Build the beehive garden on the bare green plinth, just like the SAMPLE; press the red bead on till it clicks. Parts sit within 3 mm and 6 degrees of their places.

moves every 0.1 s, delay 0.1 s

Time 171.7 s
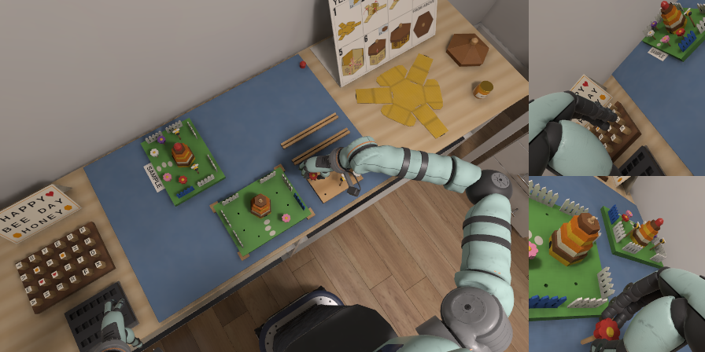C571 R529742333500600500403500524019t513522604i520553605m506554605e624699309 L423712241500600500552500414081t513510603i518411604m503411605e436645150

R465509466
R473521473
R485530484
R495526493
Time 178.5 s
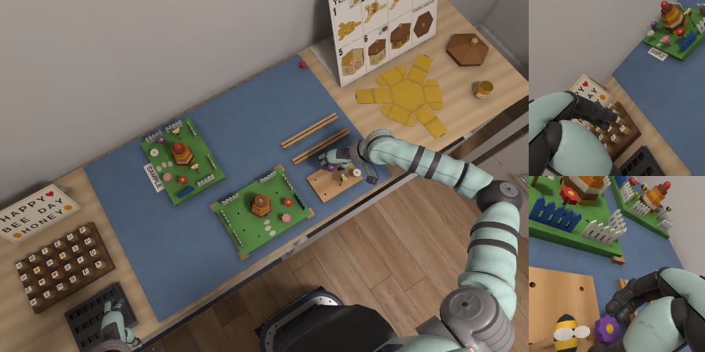C571 R548760347500600500403500524034t513516604i520562605m506563605e632703304 L423712241500600500552500414081t513510603i518411604m503411605e436645150

Rt500504500i500495500m500495500
Rt500504500i500495500m500495500
Ri500495500m500495500
Rt500501500i500495500m500495500
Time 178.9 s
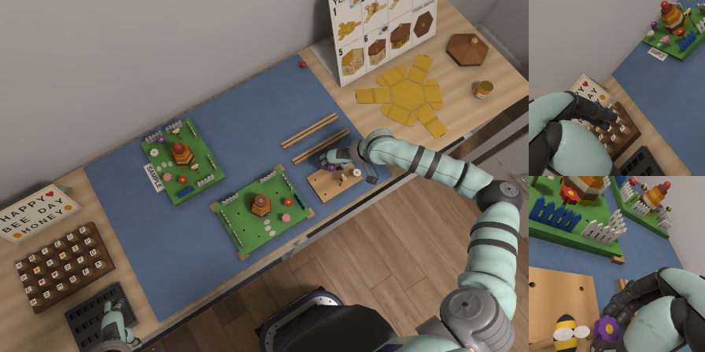C571 R548760347500600500403500524022t513522604i520556605m506556605e632703304 L423712241500600500552500414081t513510603i518411604m503411605e436646150

Rt500502500i500499500m500499500
R500496499t500505499m500499499
R500485499i499500499
R500472499t500506499i499497499m500497499
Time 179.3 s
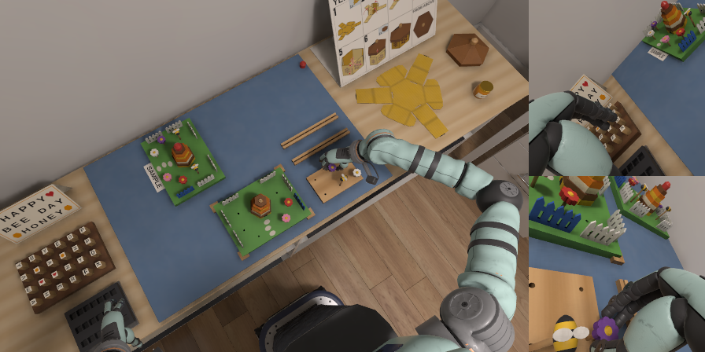C571 R548760347500600500403500524021t513521605i521555606m506555606e632703304 L423712241500600500552500414081t513510603i518411604m503411605e436646150

R499460498
R496452495500501500500
R487454489500505500500
R477461483500508500500
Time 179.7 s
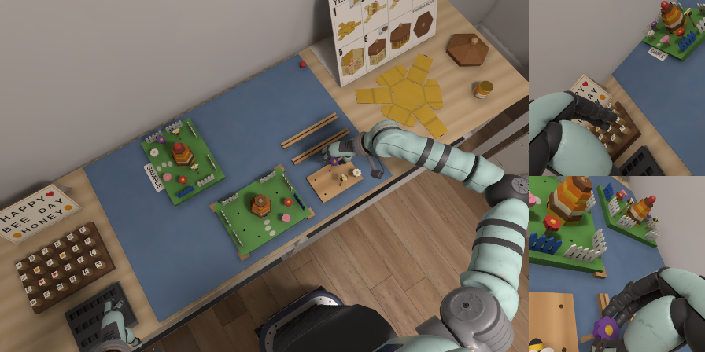C571 R547744346500600500403500525020t513522605i520554605m506554606e633694305 L423712241500600500552500414081t513510603i518411604m503411605e436645150

R467474476499511500500
R461487472499513500500
R459494471500514500500
R459497470500514501500
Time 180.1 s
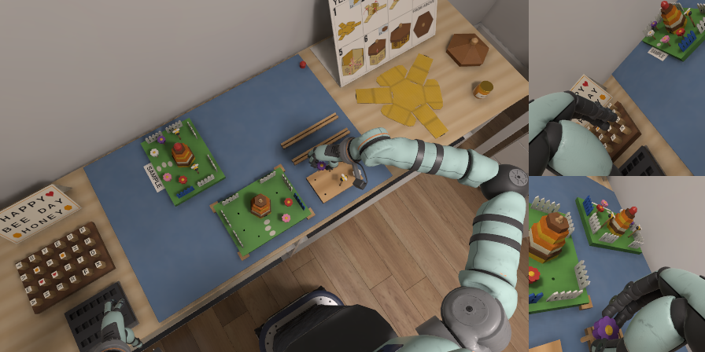C571 R533732337501600500409501540020t513522605i520554605m506554606e626690310 L423712241500600500552500414081t513510603i518411604m503411605e436646150

R459498469500514501500
R459499469500515501500
R459499469500515500500
R459498469500514500500
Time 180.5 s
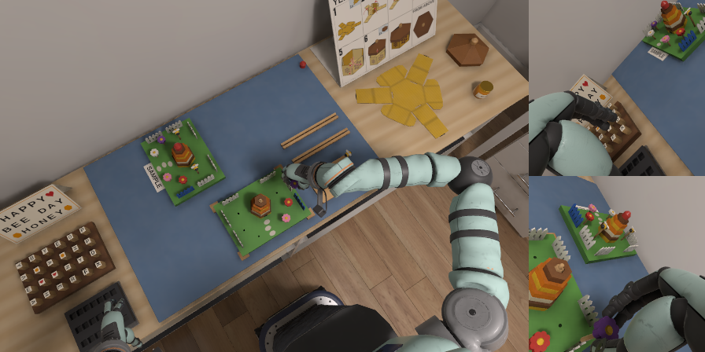C571 R515732324500600500420500560020t513522605i520554605m506554606e608692315 L423712241500600500552500414081t513510603i518411604m503411605e436645150

R459498470500514501500
R459500470500514501500
R461506471500514500500
R464514473500513500500
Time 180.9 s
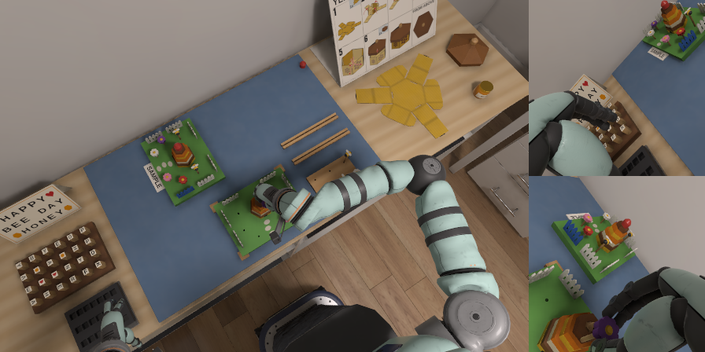C571 R495732311500600500435500576020t513522605i520554605m506554606e582692315 L423712241500600500552500414081t513510603i518411604m503411605e436645150

R472527478500510501500
R482538485500507501500
R492540493
R499535498500501501500
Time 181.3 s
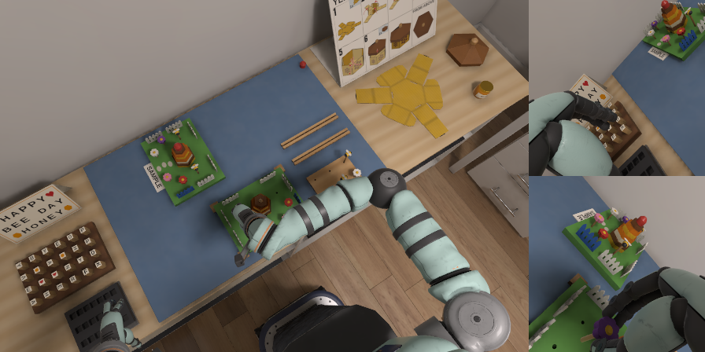C571 R482744301501600500447500585020t513522605i520554605m506554606e564698309 L422712241500600500552500414081t513510603i518411604m503411605e436645150

R502520500
hold
R502500499
hold
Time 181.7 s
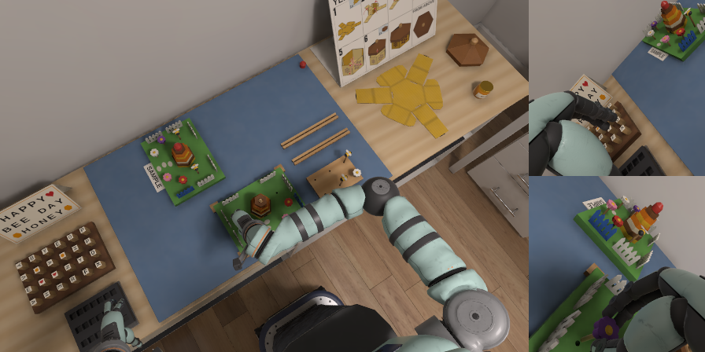C571 R481754301500600500448500586020t513522605i520554605m506554606e564704307 L423712241500600500552500414081t513510603i518411604m503411605e436645150

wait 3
R502499500
hold
R502498500
hold
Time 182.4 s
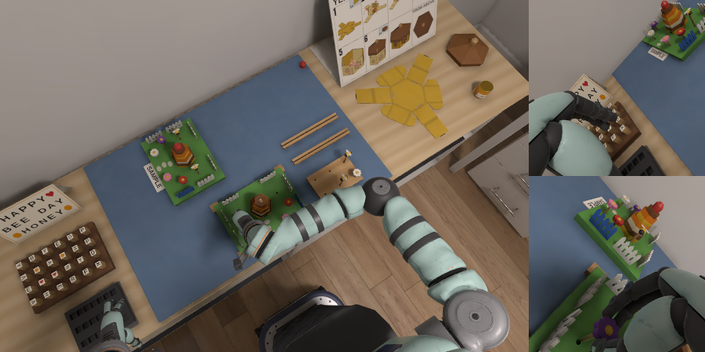C571 R482754301500600500448500586020t513522605i520554605m506554606e564704307 L423712241500600500552500414081t513510603i518411604m503411605e436645150

hold
R501502500499501499500
R501505501498502498500
R501504501
R501501500t501506499i500498500
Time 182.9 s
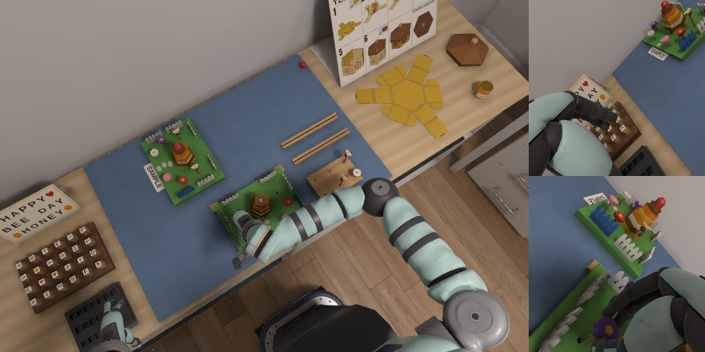C571 R482756301502600498450502586020t513522605i520554605m506554606e563705307 L423712241500600500552500414081t513510603i518411604m503411605e436645150

R501501500
R501502500
hold
hold
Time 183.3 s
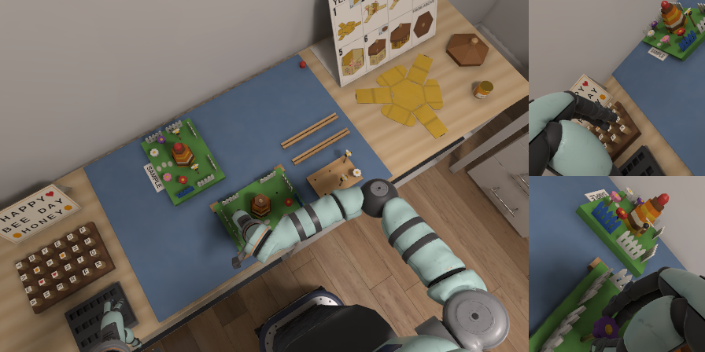C571 R481757301502600498450503586020t513523605i520555606m506554606e563705307 L423712241500600500552500414081t513510603i518411604m503411605e436645150

R502498499
hold
R501499500
R501502500
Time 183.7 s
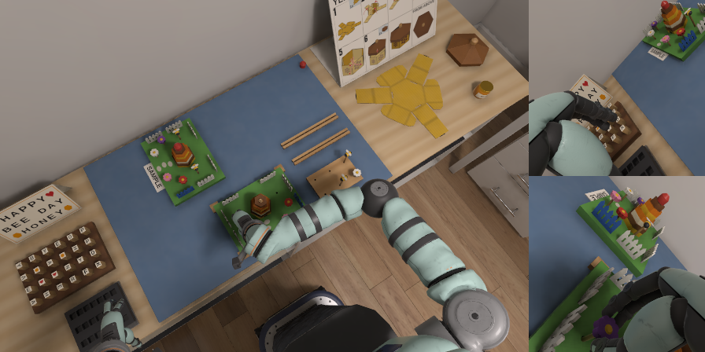C571 R481757301502600498450503586020t513523605i520555606m506554606e563705307 L423712241500600500552500414081t513510603i518411604m503411605e436645150

R502505500
hold
R501500499499500500500
hold
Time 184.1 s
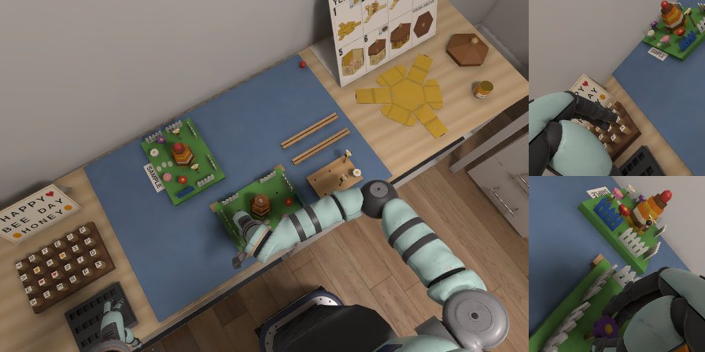C571 R482759301502600498450503586020t513523605i520555606m506554606e564706306 L423712241500600500552500414081t513510603i518411604m503411605e436645150

hold
Rt501504499
Rt500501500i500499500m500499500
Rt500499500i500501500m500501500
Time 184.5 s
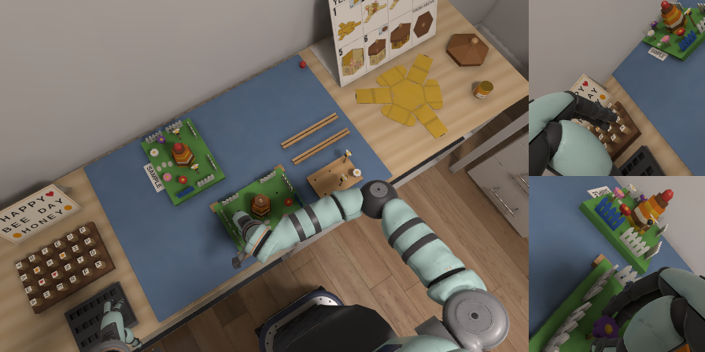C571 R481759301502600497450503586020t513522605i520555606m506554606e563706306 L423712241500600500552500414081t513510603i518411604m503411605e436645150

Rt500499500i500502500m500502500
Rt500498500i500502500m500502500
Rt500498500i500503500m500503500
Rt500495500i500506500m500506500
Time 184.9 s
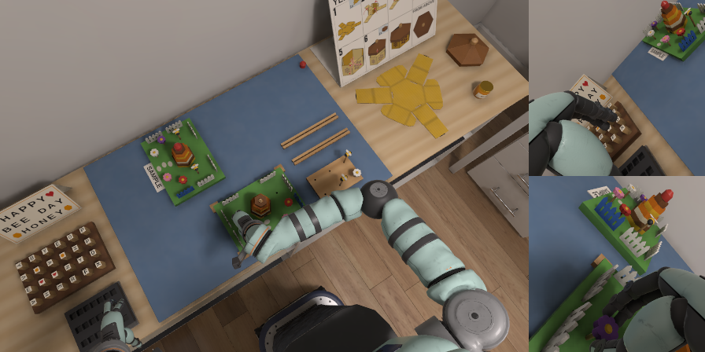C571 R481759301502600497450503586024t513521605i521557606m506556606e563706306 L423712241500600500552500414081t513510603i518411604m503411605e436645150

Rt500492500i500509500m500509500
Rt500494500i500507500
hold
Ri499500499
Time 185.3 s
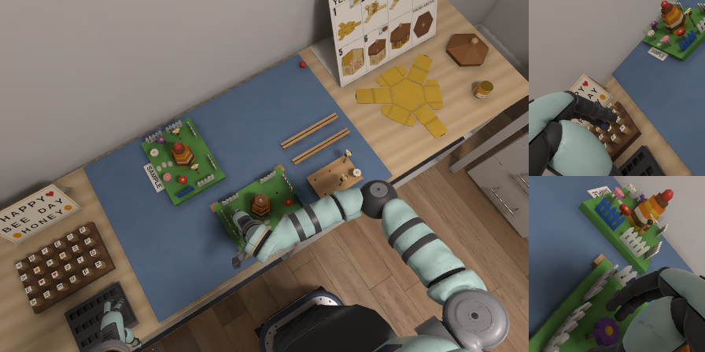C571 R481759301502600497450503586039t513514605i521565606m506565606e563706306 L423712241500600500552500414081t513510603i518411604m503411605e436645150

hold
hold
hold
R502483500
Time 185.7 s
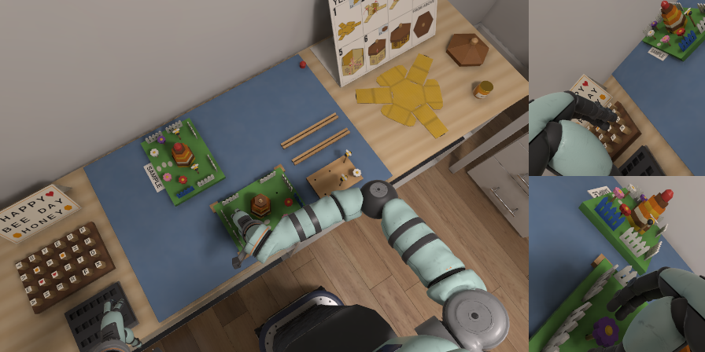C571 R481759301502600497450503586039t513513605i520565605m506566606e563706306 L423712241500600500552500414081t513510603i518411604m503411605e436645150

R504468501500501500500
R511460504501503500500
R520458509501505500500
R531467514500508500500
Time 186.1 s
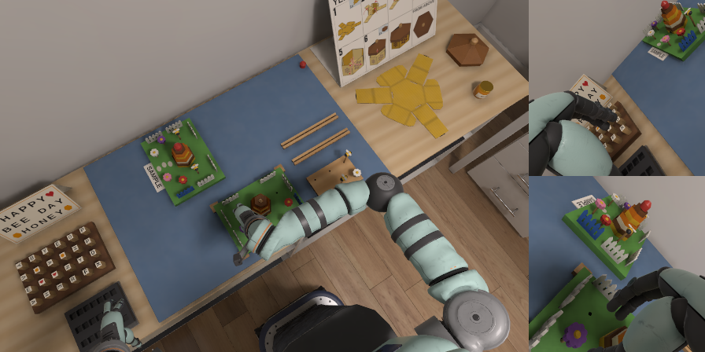C571 R485745302502600498452502588039t513513605i520565605m506566606e565701309 L423712241500600500552500414081t513510603i518411604m503411605e436645150

R540479519500510500500
R546489522500511500500
R548496522500512499500
R547499522500512499500
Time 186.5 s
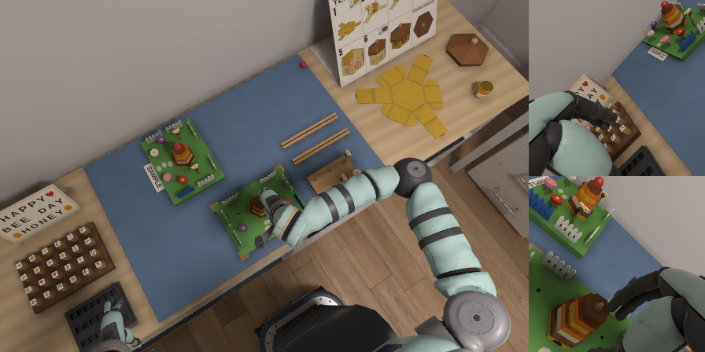C571 R502738311500600498466502594039t513513605i520565605m506566606e579693315 L423712241500600500552500414081t513510603i518411604m503411605e436645150

R547499522500512499500
R548499522500513499500
R548499522500513500500
R548499522501512500500
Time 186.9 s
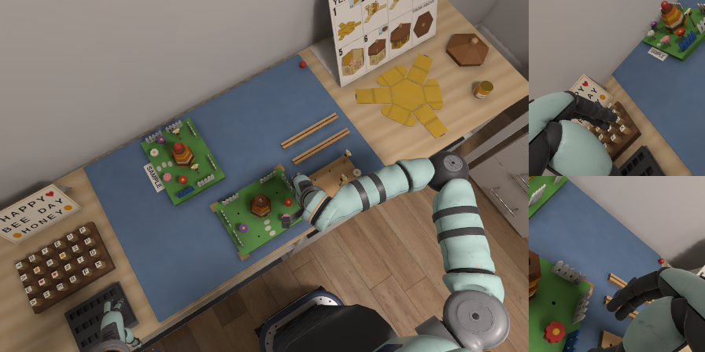C571 R523738320500600498484502599039t513513605i520565605m506566606e597689317 L423712241500600500552500414081t513510603i518411604m503411605e436645150

R548499523501512499500
R547500522500512499500
R547500522500512499500
R547500522501512499500
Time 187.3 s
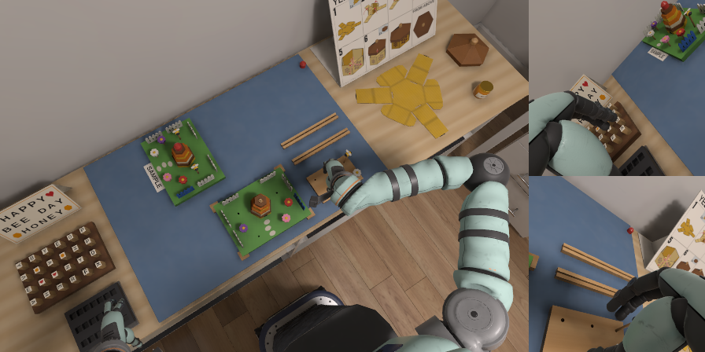C571 R543738330500600499502501600039t513513605i520565605m506566606e615686314 L423712241500600500552500414081t513510603i518411604m503411605e436645150

R546503521501512500500
R542513519501511500500
R536523517500509499500
R524530511500506499500
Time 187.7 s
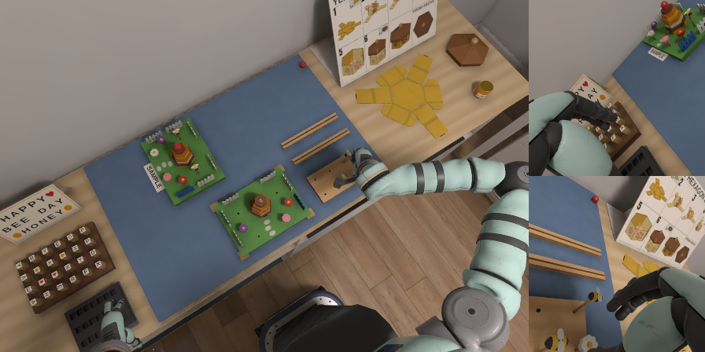C571 R563743340500600500519500598039t513513605i520565605m506566606e630682308 L423712241500600500552500414081t513510603i518411604m503411605e436646150

R511530504501503500500
R504518501
hold
R500499498
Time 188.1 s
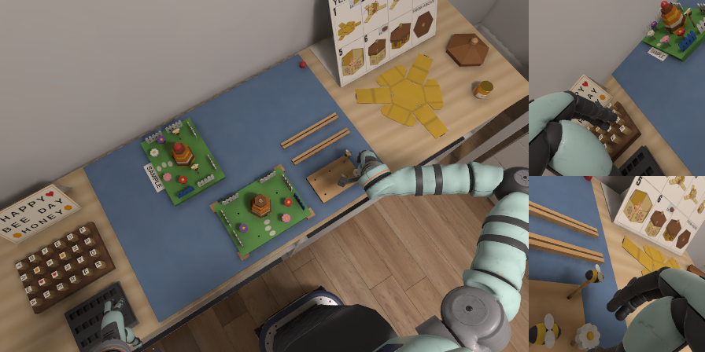C571 R568753342500600500524500597039t513513605i520565605m506566606e633687306 L423712241500600500552500414081t513510603i518411604m503411605e436646150

hold
R500500499t500502499i500498500m500497499
R500506500t500506499
R500512501500501500500t500502500
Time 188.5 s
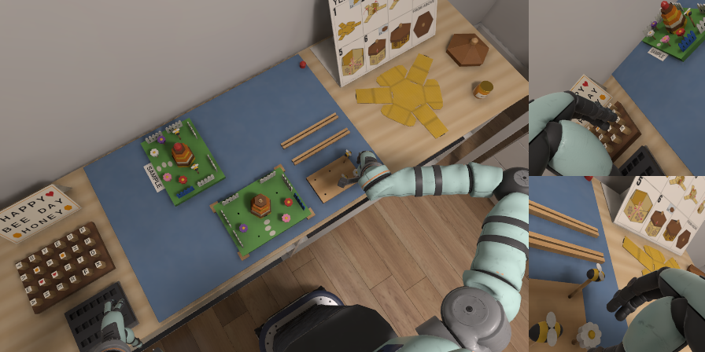C571 R567754342500600500524500597037t513514604i520564605m506564605e633687306 L423712241500600500552500414081t513510603i518411604m503411605e436646150

R501514500t500506500i500498500m499497500
R501512499t500499500i501500500m499500500
R500507499m500501500
Ri500501500
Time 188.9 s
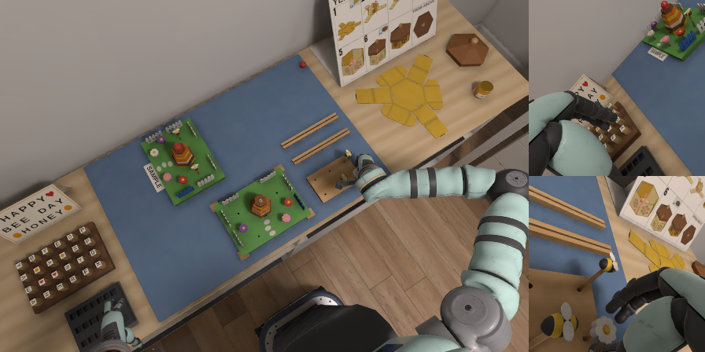C571 R567760342500600500524500597032t513518604i520562605m505562605e632691307 L423712241500600500552500414081t513510603i518411604m503411605e436646150

hold
R501498499
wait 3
R500498499
hold
R500499499
hold
hold
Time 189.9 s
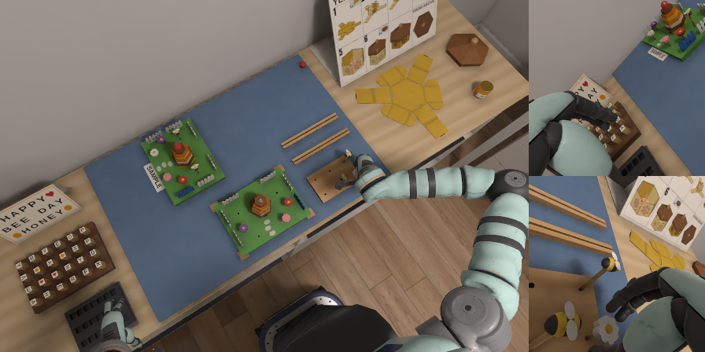C571 R567760342500600500524500597035t513516604i520563605m506563605e631691307 L423712241500600500552500414081t513510603i518411604m503411605e436646150

Rt500504500i500496500m500496500
hold
Rt500504500i500496500m500496500
Rt500503500i500496500m500496500
Rt500503500i500496500m500496500
Rt500503500i500496500m500496500
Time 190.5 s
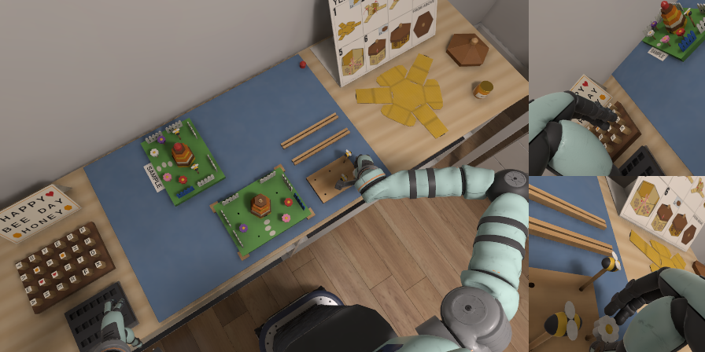C571 R567760342500600500524500597026t513520604i520558605m506559605e631692307 L423712241500600500552500414081t513510603i518411604m503411605e436646150

Rt499503500i500496500m500496500
Rt499499500i500496500m500496500
Rt500501500i500501500m499500500
Rt501505499i500500499m500500499
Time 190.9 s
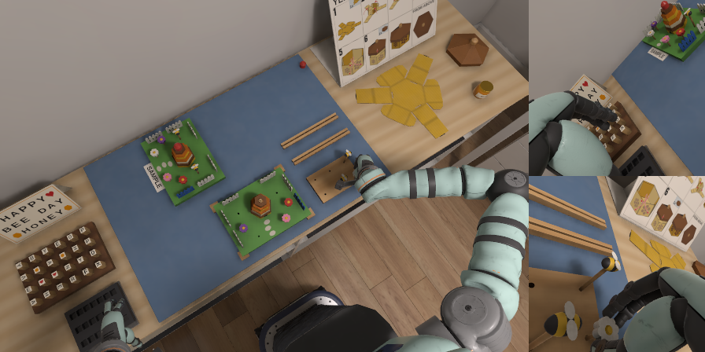C571 R567760342500600500524500597021t513521604i520555605m506555605e631692307 L423712241500600500552500414081t513510603i518411604m503411605e436646150

R501491499
R501478499i500498500m500498500
R498465498500499500500
R494456495500498500500i499497500
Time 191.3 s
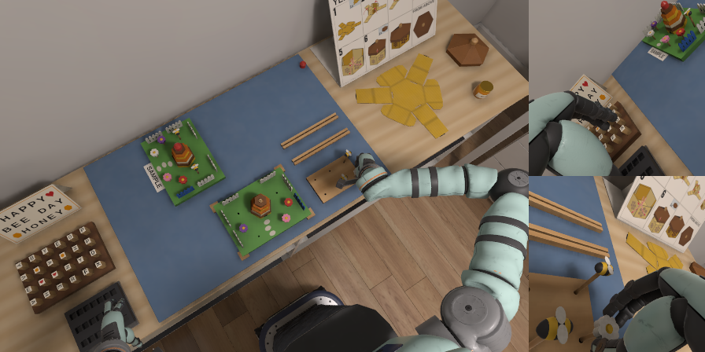C571 R567756342500600500524500597020t513523604i520556605m505555605e632689306 L423712241500600500552500414081t513510603i518411604m503411605e436646150

R486456490500496500500m500498499
R475462484500492500500
R466474478499489500500
R460487474499488500500
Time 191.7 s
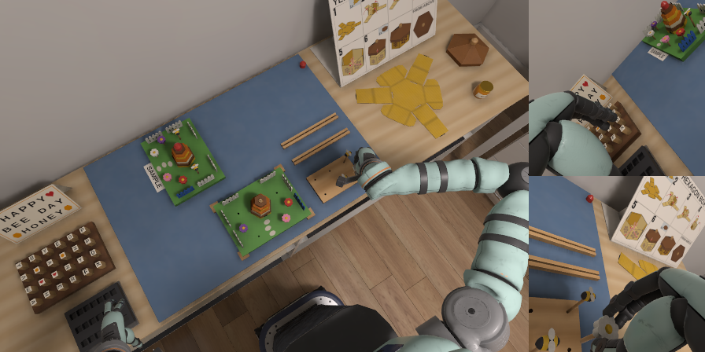C571 R561738338500600501517499599020t513523604i520556605m505555605e630682308 L423712241500600500552500414081t513510603i518411604m503411605e436646150

R457495473500487500500
R457498473500487500500
R457498472500487500500
R458498471500487500500
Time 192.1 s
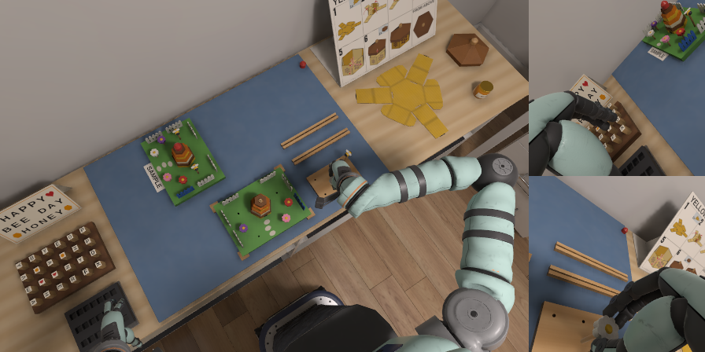C571 R542735327500600500498500600020t513523604i520556605m505555605e616684314 L423712241500600500552500414081t513510603i518411604m503411605e436646150

R458499472500487501500
R457499472500486501500
R458499472500486500500
R458498472500487500500
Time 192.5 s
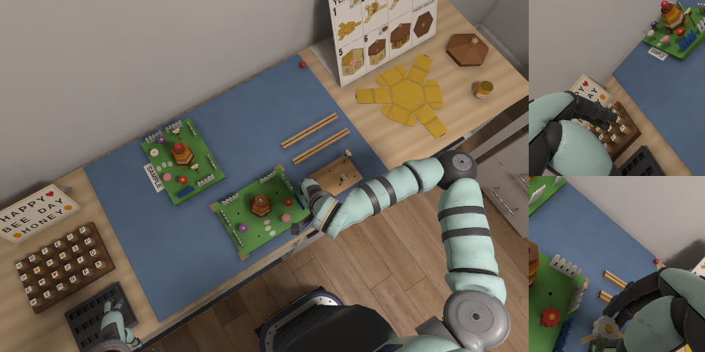C571 R522735314500600501477500597020t513523604i520556605m505555605e598688317 L423712241500600500552500414081t513510603i518411604m503411605e436645150

R458501472499487501500
R458505472499487501500
R463514475500488501500
R470527480500490501500
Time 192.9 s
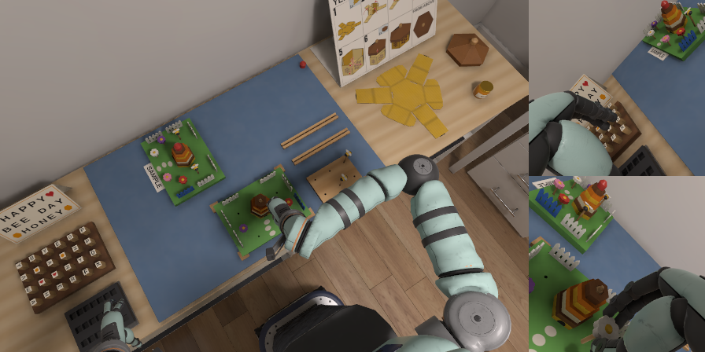C571 R502736302501600500458500591020t513523604i520556605m505555605e579691315 L423712241500600500552500414081t513510603i518411604m503411605e436645150

R481535487500493502500
R492537494
R498527498500499501500
R501512499
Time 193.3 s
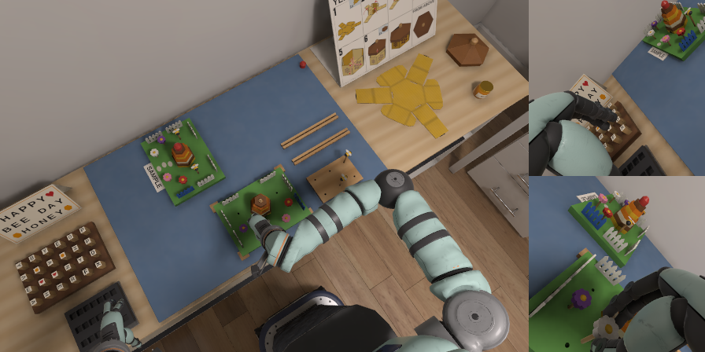C571 R492750296501600500449500586020t513523604i520555605m505555605e571703311 L423712241500600500552500414081t513510603i518411604m503411605e436645150

hold
R502499500
hold
hold
hold
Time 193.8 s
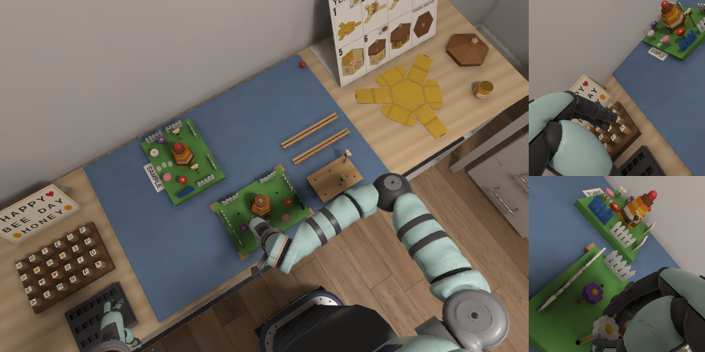C571 R492754296500600500449500586020t513523604i520555605m505555605e571705310 L423712241500600500552500414081t513510603i518411604m503411605e436645150

R502499500
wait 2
R502502501499502502500
R502505501499503503500t499503500i500497499m500499500
R502504500500502502500
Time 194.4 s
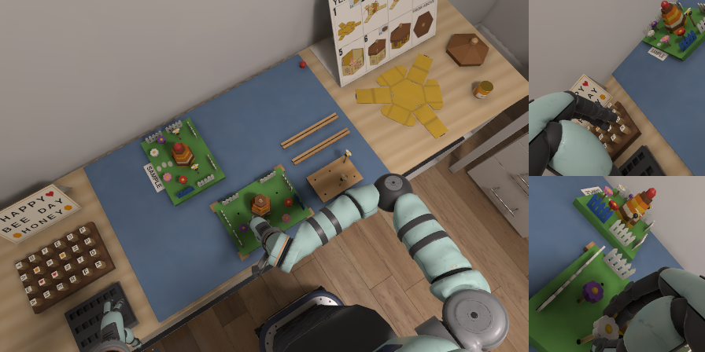C571 R493755296498600500450500587020t513523604i520555605m505555605e572705310 L423712241500600500552500414081t513510603i518411604m503411605e436645150

R502502499500501501500
R501502500
R501502500
hold
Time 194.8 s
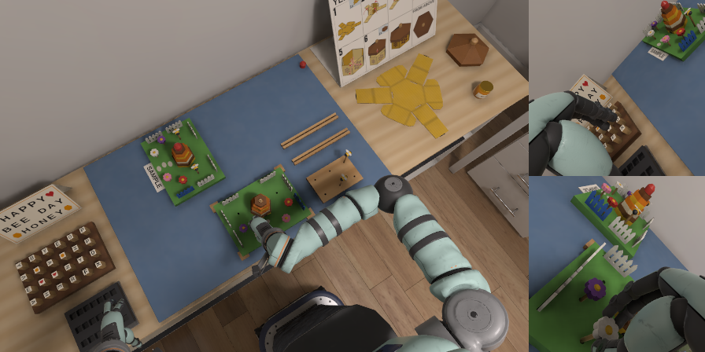C571 R493757297497600500452499587020t512522605i520555605m505555605e573707310 L423712241500600500552500414081t513510603i518411604m503411605e436645150

Rt501504499
hold
hold
R501502499
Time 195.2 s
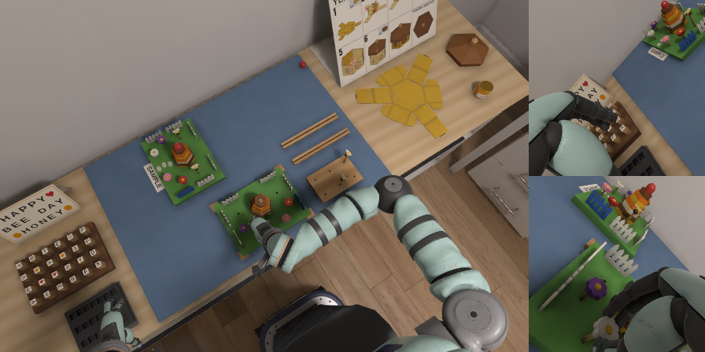C571 R493757296497600499451499587020t512522605i520555605m505555605e573707309 L423712241500600500552500414081t513510603i518411604m503411605e436645150

R501505499
R501503500
R502500500
hold
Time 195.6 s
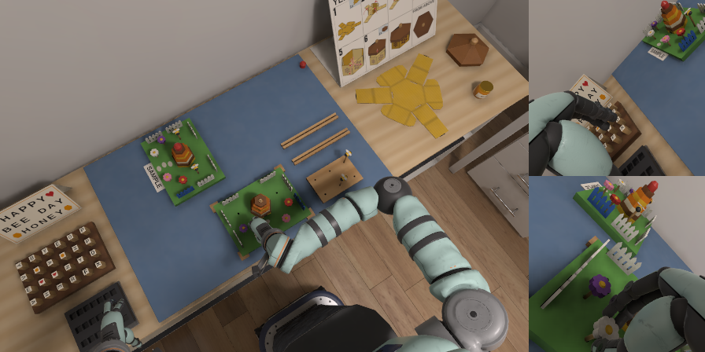C571 R493759296497600499451499587020t512523605i520555605m505555605e573708309 L423712241500600500552500414081t513510603i518411604m503411605e436645150

hold
Rt502503500i500498500
Rt501501500i500499500m500499500
Rt500499500i500501500m500501500
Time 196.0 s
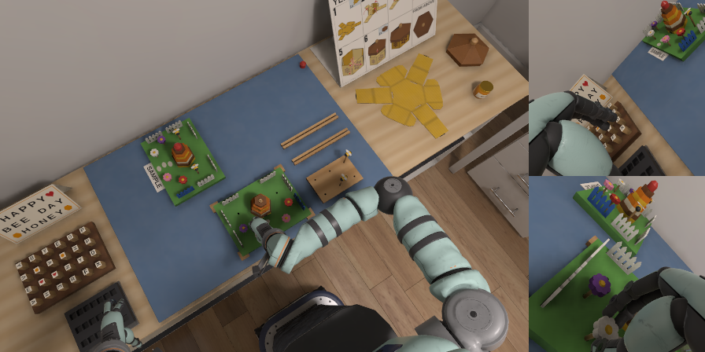C571 R493759296497600499451499587020t513522605i520555605m505555605e573709309 L423712241500600500552500414081t513510603i518411604m503411605e436645150

Rt499499500i500501500m500502500
Rt499498500i500502500m500503500
Rt500497500i500503500m500503500
Rt500494500i500506500m500506500
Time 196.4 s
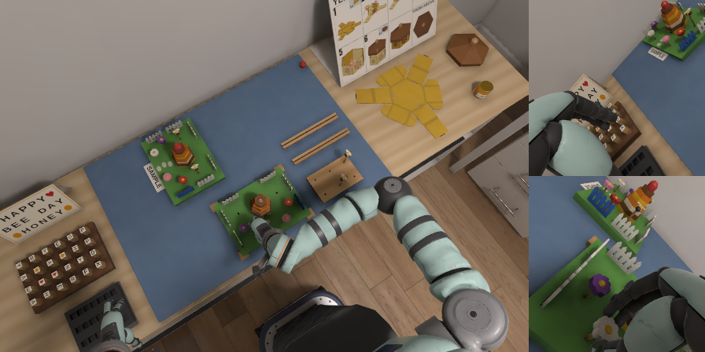C571 R493759296497600499451499587024t512521605i520557605m505557605e573709309 L423712241500600500552500414081t513510603i518411604m503411605e436645150

Rt500493500i500507500m500508500
Ri500506500
hold
hold
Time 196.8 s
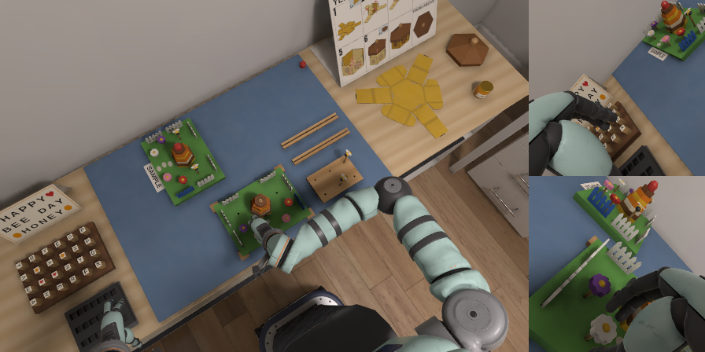C571 R493759296497600499451499587038t512514605i520564605m505565605e573709309 L423712241500600500552500414081t513510603i518411604m503411605e436645150

Rt501500500
hold
hold
R503484501
R508470504501500500500
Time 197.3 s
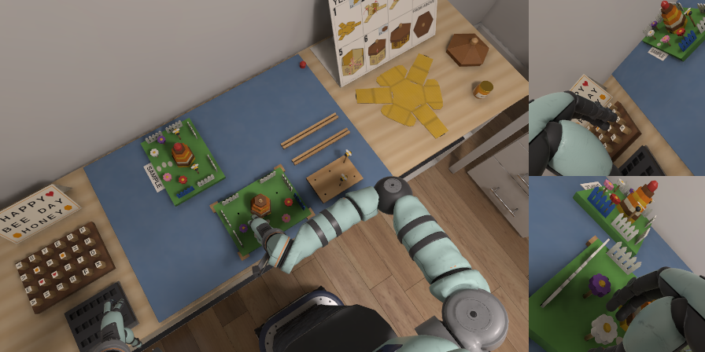C571 R493758296497600499451499587039t513514605i520565605m505565605e573709309 L423712241500600500552500414081t513510603i518411604m503411605e436645150

R521469512503500501500
R534474520504500502500
R542482524505499503500
R546489526505499502500
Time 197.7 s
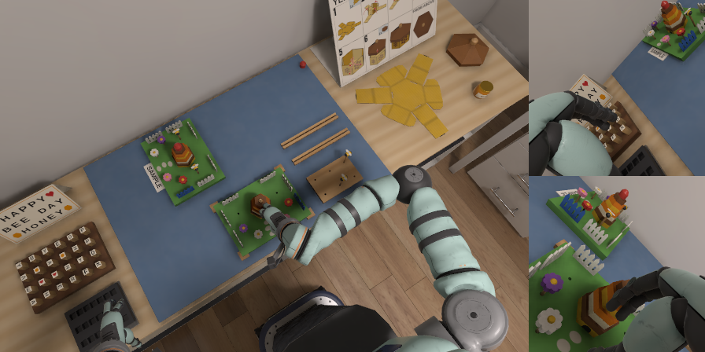C571 R503746303495600504451494587039t513514605i520565605m505565605e582702314 L423712241500600500552500414081t513510603i518411604m503411605e436645150

R546492527505500502500e554487503
R545493527506500502500e555484499
R545493527506499502500
R545493527506499502500
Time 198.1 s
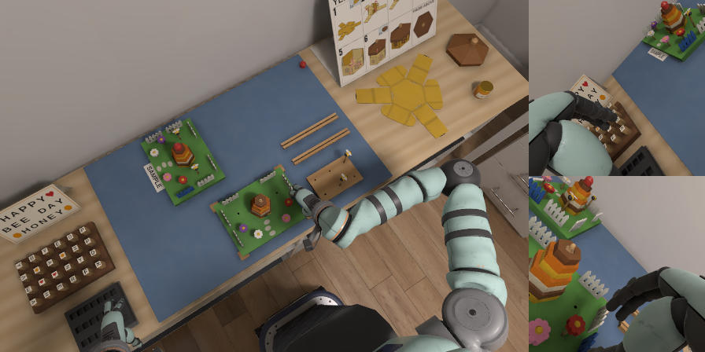C571 R523743315491599513450484585039t513514605i520565605m505565605e606696315 L423712241500600500552500414081t513510603i518411604m503411605e436646150

R546493526505500503500
R546494526505500503500
R545497527506500502500
R542501525506500502500
